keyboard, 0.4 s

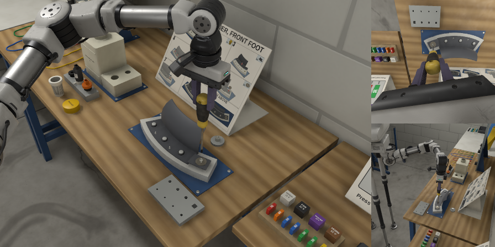R 42 558 722, -1 100 1, -80 -1 60, 31. Base. Camera 814, 0 66 75, 100 0 0

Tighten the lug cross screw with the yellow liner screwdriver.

> a1 f19 s1 k1 x9
